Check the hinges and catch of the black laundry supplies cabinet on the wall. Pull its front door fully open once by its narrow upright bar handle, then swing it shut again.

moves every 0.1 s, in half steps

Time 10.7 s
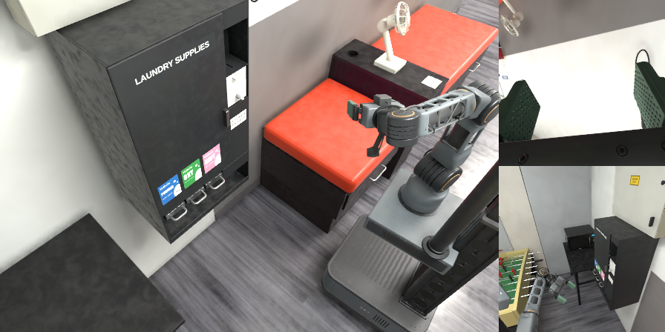C550 R585657441490543590401500489094e661653440

hold
R500496500
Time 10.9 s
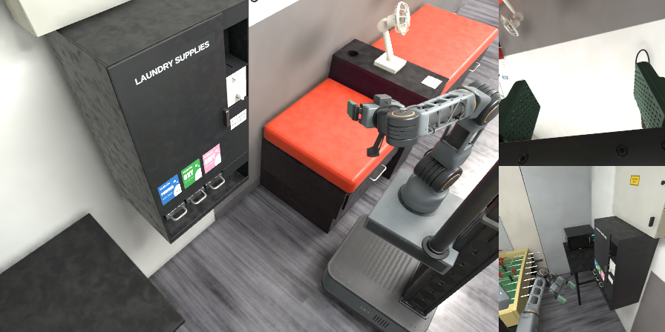C550 R585657441490543590401500489094e661653440

R500486500e500486500
R500474500e500472500
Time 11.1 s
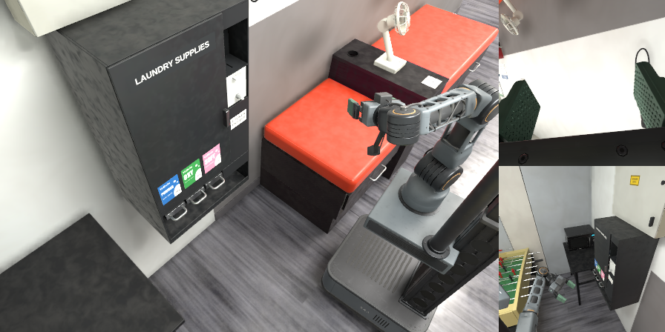C550 R585655441490543590401500489094e661652439

R500464500e500462500
R500454500e498460499
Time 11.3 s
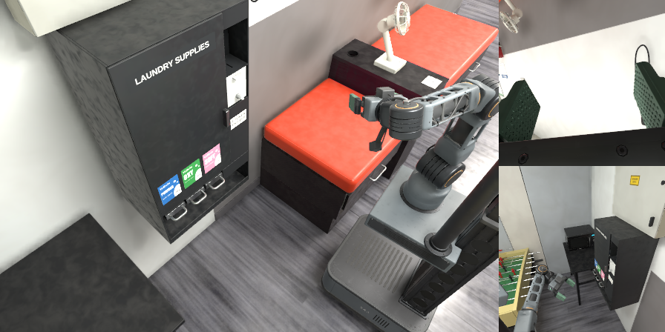C550 R585650441490543590401500489094e661648439

R500450500e498460499
R500454500e500460500
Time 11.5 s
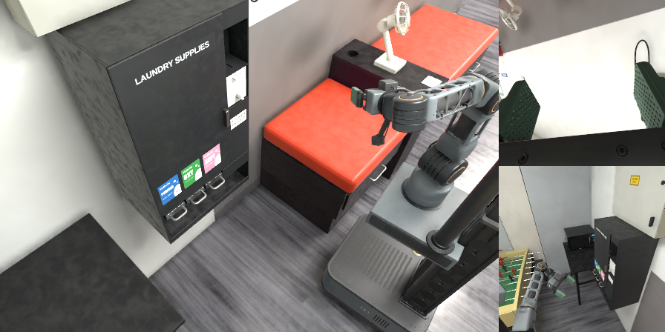C550 R585644441490543590401500489094e660644439

R500460500e500460500
R500462500e502460501
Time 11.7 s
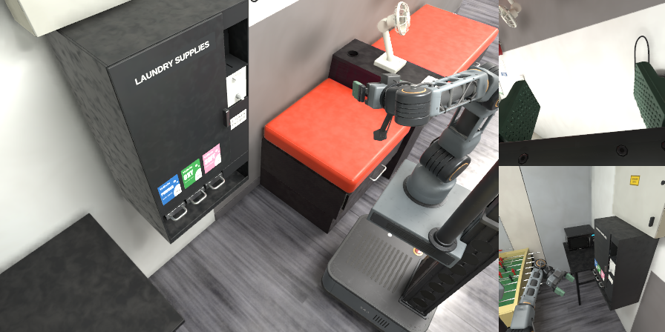C550 R585640441490543590401500489094e660639439

R500462500e502460501
R500460500e500460500
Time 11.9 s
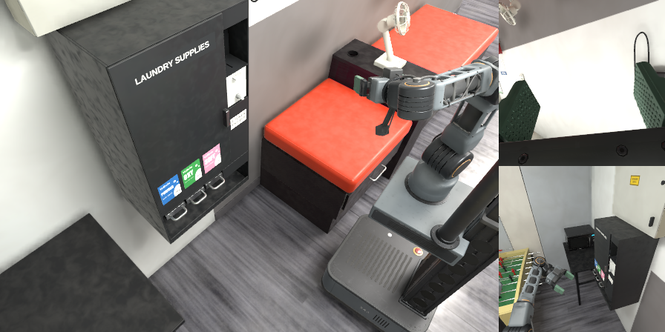C550 R585636441490543590401500489094e660635439

R502462501e500460500
R500458500e500460500
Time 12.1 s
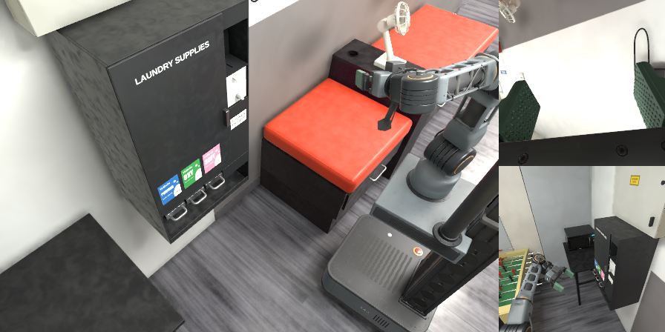C550 R585631441490543590401500489094e660630439

R499458502e500460500
R499460502e500460500
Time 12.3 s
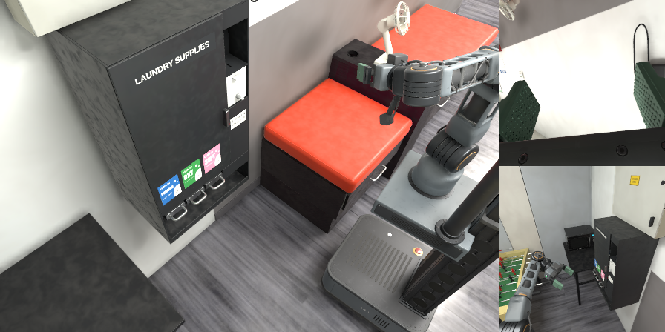C550 R585626441490543590401500489094e660626439

R500464500e502460501
R500466500e502460501
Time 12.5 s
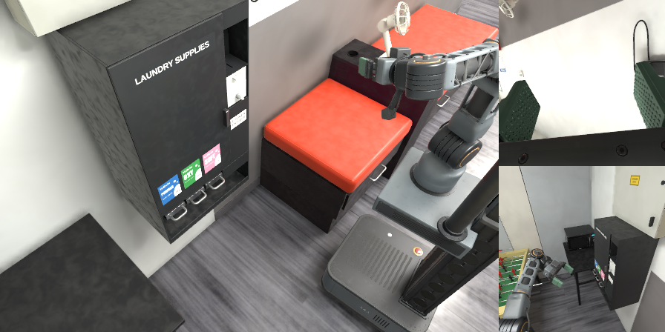C550 R585622441490543590401500489094e660621439

R500472500e503460503
R502484501e503474503
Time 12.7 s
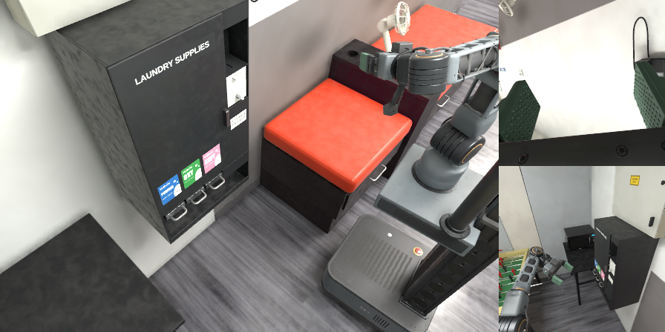C550 R585620441490543590401500489094e661617439

hold
hold
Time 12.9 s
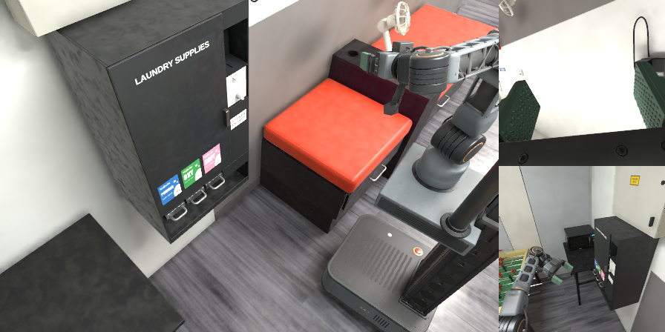C550 R585620441490543590401500489094e661616440

hold
hold
R486508501499498507500
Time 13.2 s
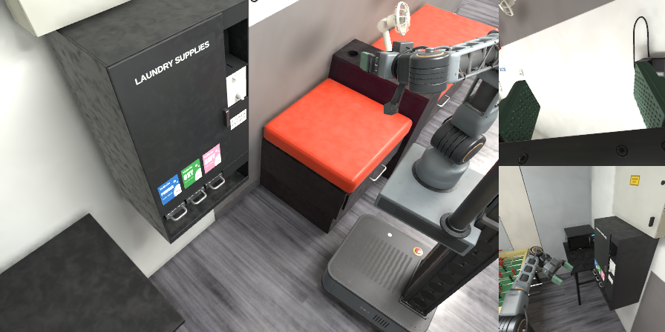C550 R585620441490543590401500489094e661616440

R469520500498498514500
R452532501495498522500
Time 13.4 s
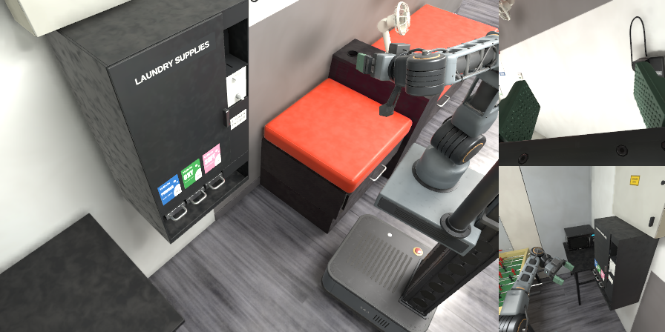C550 R582622441487543589401495488094e660616439

R442540503492496528500
R434544504494494532500
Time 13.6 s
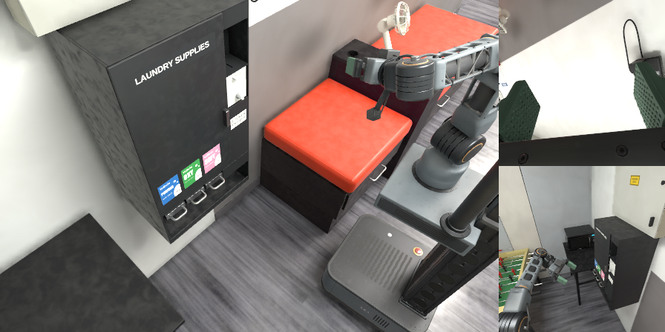C550 R576626442481544588402484487094e658616438

R428550504494494535500
R425550502491492535500
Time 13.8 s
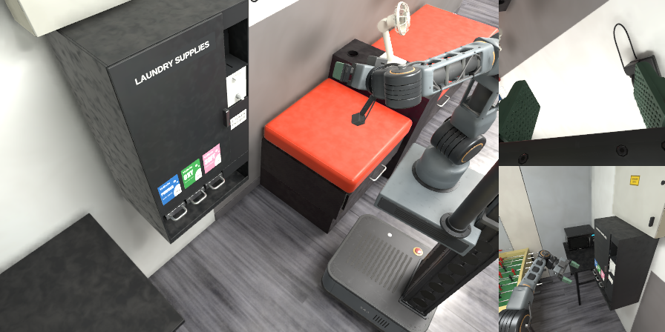C550 R568632442474543586405471486094e656616437

R426550503491492535500
R426548503490494536500
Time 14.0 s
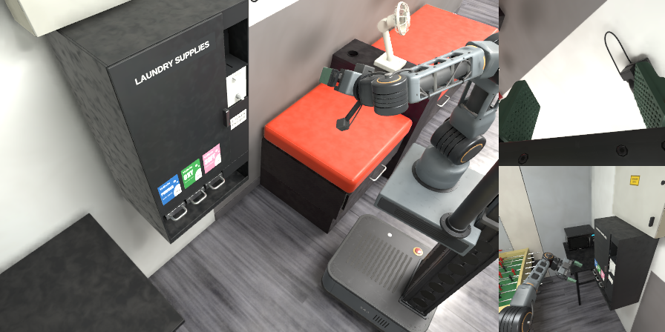C550 R560637442466542584410459484094e653617436

R426550503491494535500
R428550502491492535500
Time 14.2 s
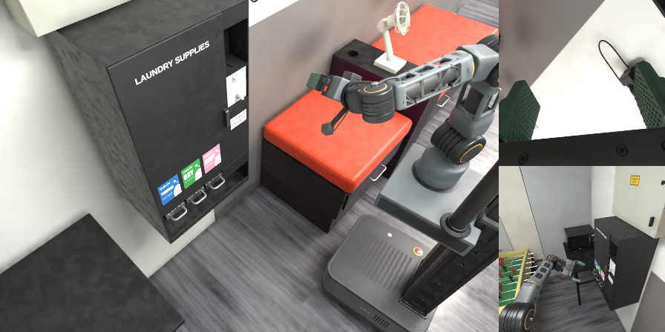C550 R551643442459540582417446484094e649618435

R429548503491492535500
R428548504491492535500
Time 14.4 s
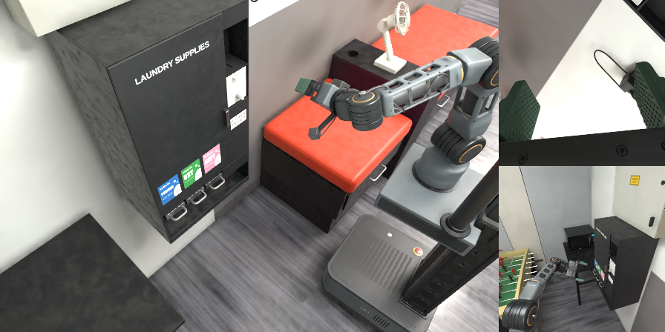C550 R544648443452537580425435484094e645619434

R426550503491492535500
R426548503490492536500
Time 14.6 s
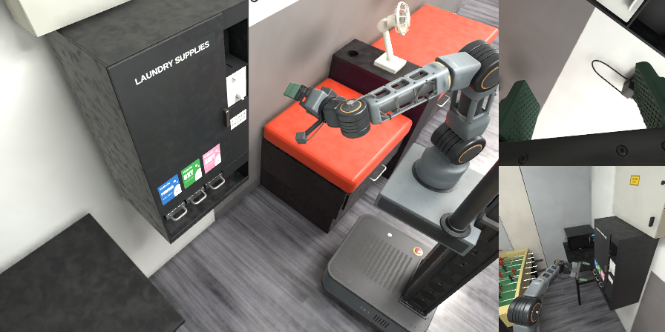C550 R535654443445532577435426485094e640620433

R428548504489490535500
R428548504490490533500
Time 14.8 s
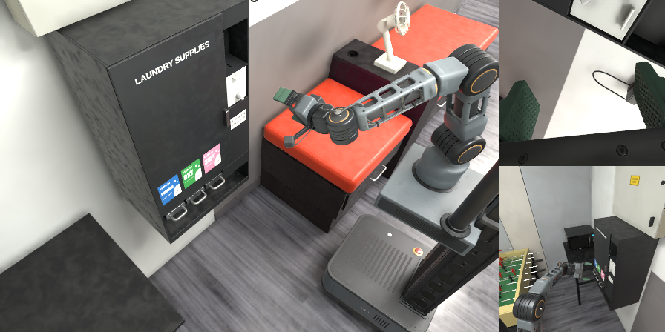C550 R527659443439528574446417486094e635622432

R428546504490492533500
R428548504489490535500
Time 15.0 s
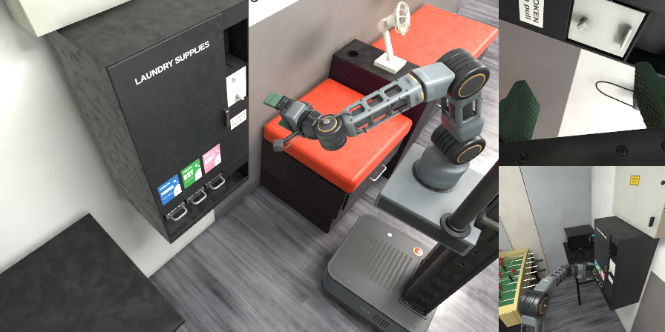C550 R519664444433523571457410489094e629626431

R430548506489490535500
R432546506490490533500
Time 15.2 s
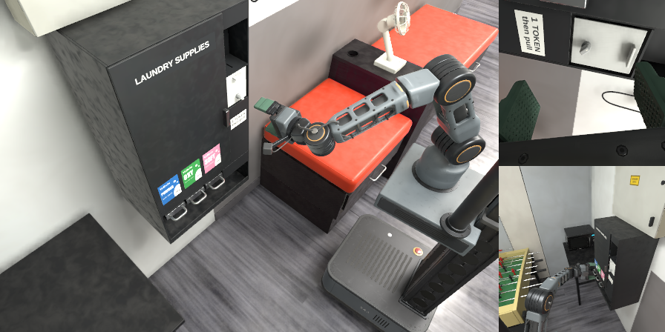C550 R511670445428517568470405492094e622629431

R434546504490490533500
R438542505490490531500
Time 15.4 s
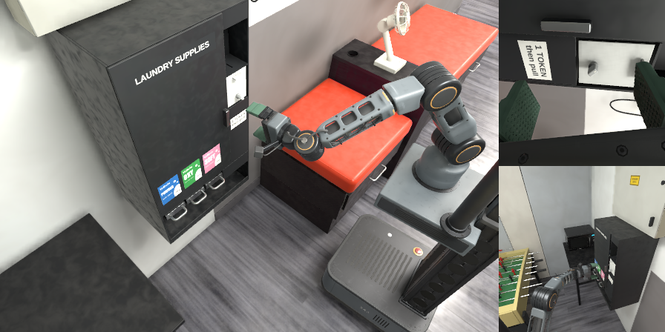C550 R504675445424510565482402495094e616634430

R444536505492490528500
R458528503495492522500
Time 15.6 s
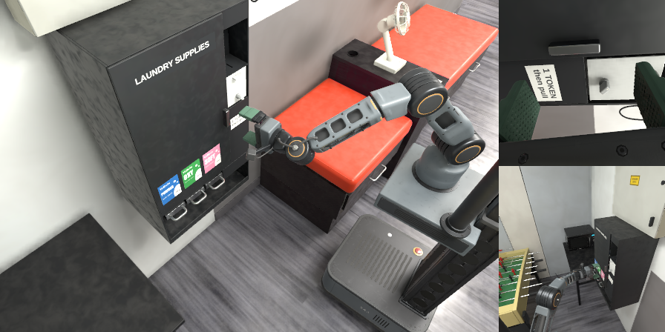C550 R498679446421504562493400498094e611639430

R472520502494494516500
R486508501
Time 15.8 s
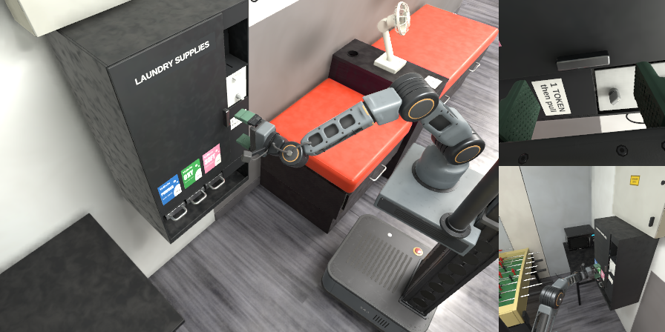C550 R494682446420501560499400500094e608642430

hold
hold
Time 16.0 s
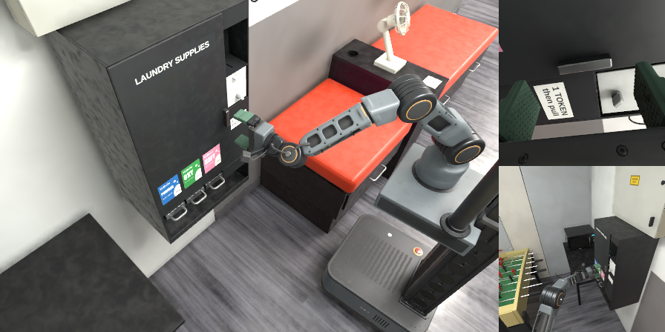C550 R494682446420500560500400500094e607643431

hold
R477498509
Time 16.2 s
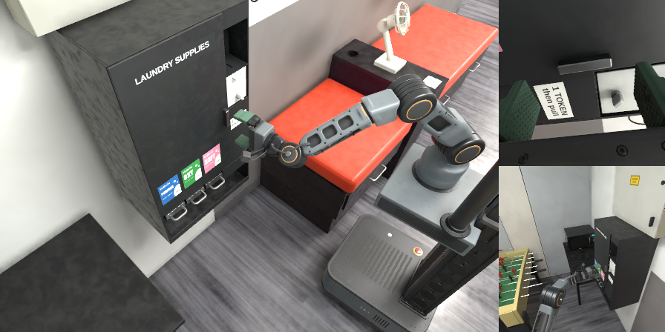C550 R493682446420500560500400500094e607643431

R455498516
R447500523
